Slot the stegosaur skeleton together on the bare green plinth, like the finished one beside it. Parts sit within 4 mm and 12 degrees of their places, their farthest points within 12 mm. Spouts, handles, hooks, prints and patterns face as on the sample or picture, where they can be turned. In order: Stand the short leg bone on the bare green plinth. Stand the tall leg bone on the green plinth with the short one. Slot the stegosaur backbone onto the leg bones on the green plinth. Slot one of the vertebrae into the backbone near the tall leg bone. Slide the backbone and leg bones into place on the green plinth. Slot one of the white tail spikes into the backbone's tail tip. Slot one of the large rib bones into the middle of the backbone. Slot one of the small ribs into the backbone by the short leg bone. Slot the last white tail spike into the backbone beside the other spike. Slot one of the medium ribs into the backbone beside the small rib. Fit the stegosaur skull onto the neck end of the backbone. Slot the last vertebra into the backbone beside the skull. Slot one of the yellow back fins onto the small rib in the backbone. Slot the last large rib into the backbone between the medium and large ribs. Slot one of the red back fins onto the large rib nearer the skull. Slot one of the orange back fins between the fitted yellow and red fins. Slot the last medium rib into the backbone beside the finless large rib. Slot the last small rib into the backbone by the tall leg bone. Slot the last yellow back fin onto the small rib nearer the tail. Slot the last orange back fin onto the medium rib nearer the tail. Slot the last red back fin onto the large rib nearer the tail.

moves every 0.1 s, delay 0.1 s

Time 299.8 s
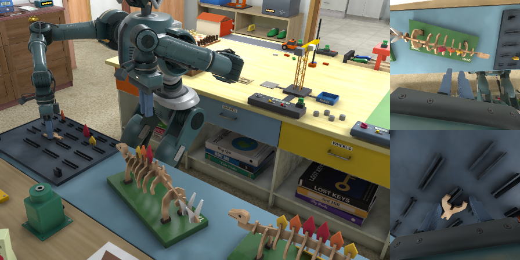C529 R364684564504599484468516593063e340606640 L467621489500600500440500580015e527597523

R500500500500500500460
R500500500500500500460
R500500500500500500460
R500500500500500500490
R500500500500500500490
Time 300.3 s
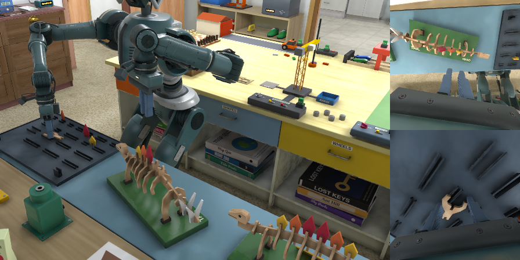C529 R364684564504599484468516593053e340606640 L467621489500600500440500580015e527597523

R500500500500500500490
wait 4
R500493500
R500484500
R500471500e500481502
R500462500
R499453499
R499447499 L499500501500500500504
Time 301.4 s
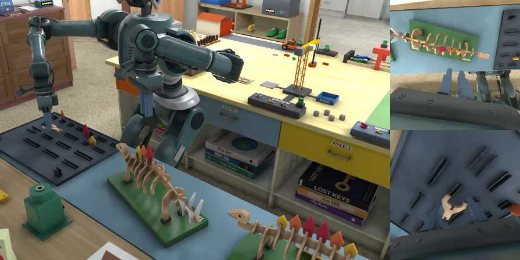C529 R364673564504599484468516593053e339599642 L467621489500600500440500580015e527597523

R500444500 L494498505501500501500
R501445500 L488495511503500503500
R501445500500500499500 L478491520505499505500
R501446500499501498500 L470488527507499506500e491487497
R505451502497503493500 L463485533509499507500
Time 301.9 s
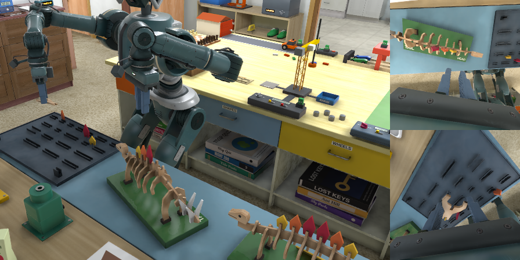C529 R364644564504599484468516593053e341587645 L462619493496600504440494580019e525596523

R510458503494505487500 L459483537510499509500
R513469504493506484500 L457483538510499509500
R514477505493506483500 L456482538510499509500
R514483505493506483500 L456482539510499509500e483485496
R513486504493506482500 L457482539511498509500e483484497
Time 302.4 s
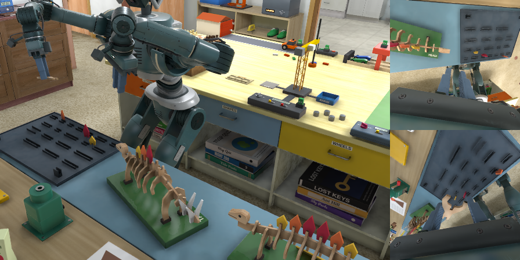C529 R369624565523594474481531593053e339584653 L441610513482596520441473576019e518588520

R514488505494506482500 L457481538511498509500e483484498
R514489505495506482500 L457481538511499509500
R513489505495506482500 L457481538510499510500
R513490505495505482500 L457481538510499510500
R513491505495504482500 L457481538511499509500
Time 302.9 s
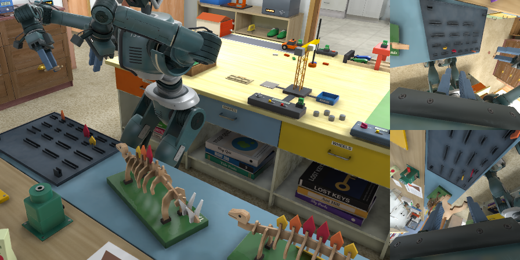C529 R376618568545580461501543590053e335590662 L421602531469588536444452568019e508580519

R512491505496504483500 L457482537511499509500e475488499
R510492504496503485500 L457488537510499508500e476489500
R508494504497503488500 L460494536508499507500
R506496503498502491500 L468505530506499505500
R505497502499501494500 L476513523
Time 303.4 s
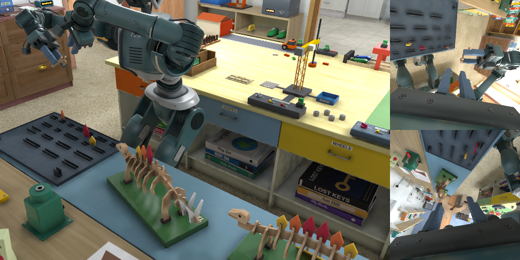C529 R382613570564559451523547585053e333598670 L397593554456574551452432556019e494575519

L484515516501500502500
R500499500500500499500 L490513510
L495507504
L499502501
L500500500
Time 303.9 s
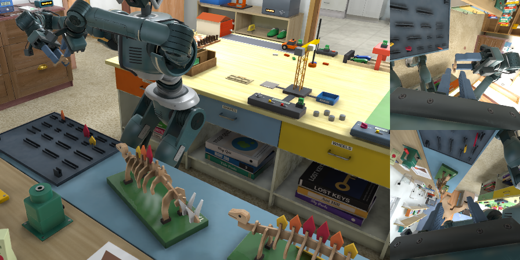C529 R383612571567555450526546585053e332600671 L390599562453571553454429554019e488575518

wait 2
L501500500
L501500500500499500500
L500502502
L498504503
L495508505
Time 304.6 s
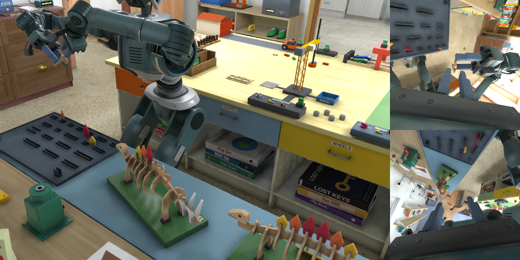C529 R383612571567555450526546585053e332600671 L390600562453571553454429553019e489575518

L493510507
L493510508
L494509507
L495508505
L496506504
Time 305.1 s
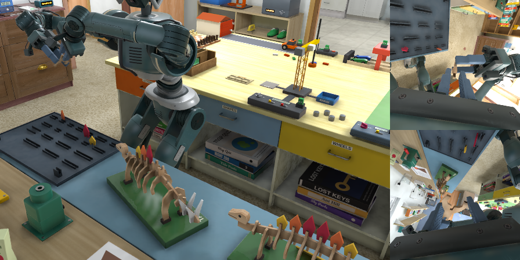C529 R383612571567555450526546585053e332600671 L386605566453571553453429553019e485575518

hold
hold
L500500500
L500500500500500500481
hold
L500501500
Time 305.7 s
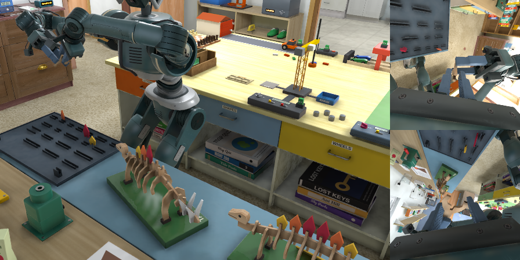C529 R383612571567555450526546585053e332600671 L386606567453571553453429553013e484575518

hold
hold
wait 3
R500499500500500500510
R500499500499500500508
hold
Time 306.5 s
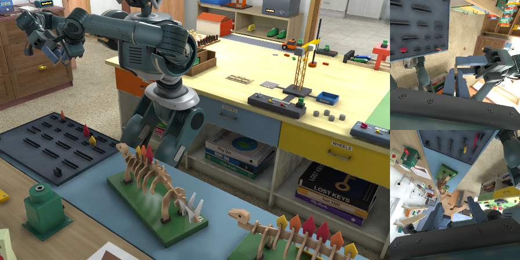C529 R383612571567555450526546585059e332600671 L386606567453571553453429553005e484575518

R500501500500500500500
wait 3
R500499501
R499498501
R494495504
R488492509
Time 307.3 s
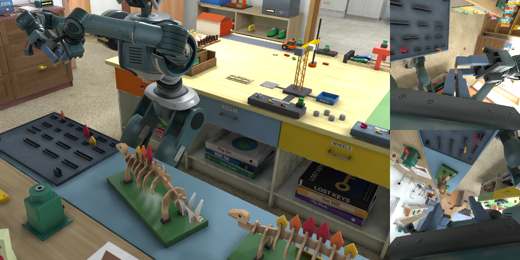C529 R383612571567555449526546585061e332600671 L386606567453571553453429553005e484575518

R480487516500499501500
R473485523499498504500
R470489530497495509500e502492525
R469495535496492513500e502494527 Le499496502
R472501536496490515500 L500499500498500498500
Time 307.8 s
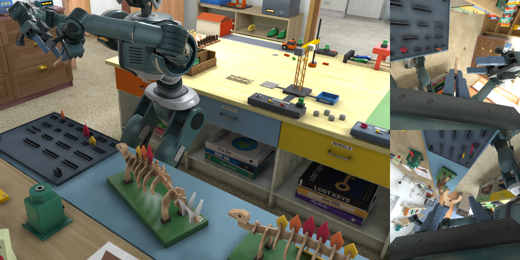C529 R372606581565558451520550584061e333598680 L386606567453571553453429553005e484575518

R475505534496489516500 L500499500496500496500
R477508532497488516500 L501501499493500494500
R476507531497488516500 L502500498491500492500
R476506532497488515500 L502499497489500490500
R476506532498488515500 L502499497487500488500
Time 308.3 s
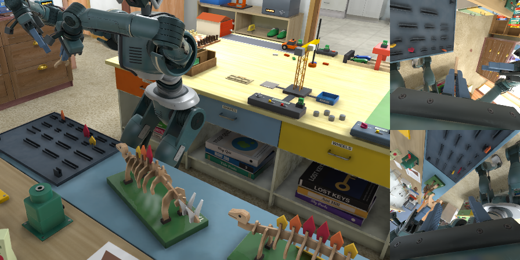C529 R360608597556571457492556582061e335598691 L386606566458577547449436558005e481570521

R477506532498487514500 L502500497486500487500
R477506532498487514500 L503499497486500488500
R477507532499486514500 L503499497487500488500
R477506532499486514500 L503498497487500488500
R476506532500486514500 L503498496487500488500
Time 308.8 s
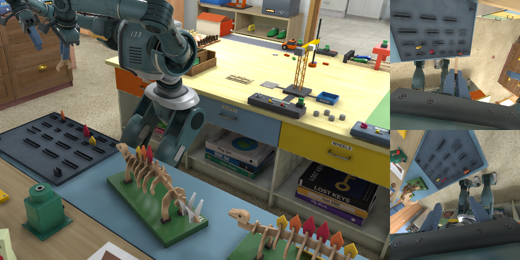C529 R348611614545582465459553574061e337599700 L387605565475593527439464570005e472559529

R476506533500486513500 L503498497487500488500
R477506532501485513500 L502498498489500490500
R476506532501485512500 L502499498491500492500
R476506532502484512500e507498514 L502499498494500494500
R476506532502484512500e507499514 L502499498496500496500
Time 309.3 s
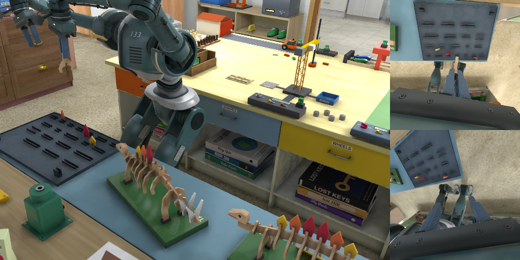C529 R334615633530593477427538557061e340600708 L389605563496600504434495575005e463553538

R477505532502484512500 L505497495
R476506532503484511500 L509495489499500500500
R476505532503484510500e508500513 L518496480
R477505532504484510500e510496515 L525499473500501500500e528503488
R477504532504484510500e510494514 L532501466
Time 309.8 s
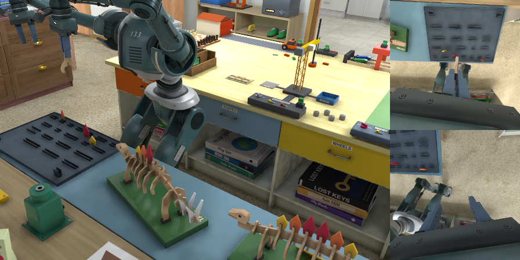C529 R322618650515598487408519534061e344600715 L393603558499600500434500575005e466552537

R478504530504484509500e509495512 L536503461
R481504526504486508500e508499511 L537505459500501499500
R484504521504489507500e506500508 L537506459
R488503515503492505500e504499505 L537506460
R492502510502495503500 L537507460500501500500
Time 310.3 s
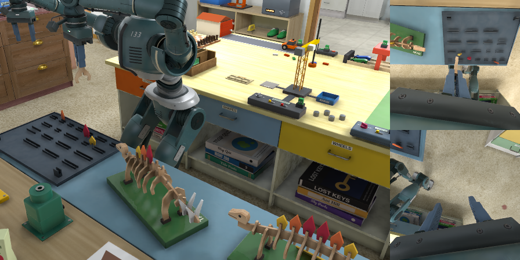C529 R311620665502600497401502510061e349599721 L411604538500600500435500576005e485558528

R496501505501497501500 L537507460
L537507459499501500500
L537506459499501499500
L537506459e527520497
L537506459500501500500e526519499
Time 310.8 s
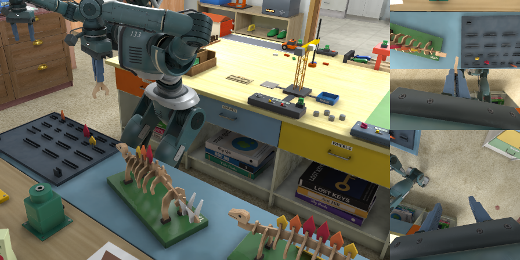C529 R309620668500600499400500505061e349599722 L430608516499600500437500577005e504570523

L537507460e524519500
R500499500 L537507460e521519500
L537507459499501499500e517517500
L537507459e514515500
L537507460e512514500
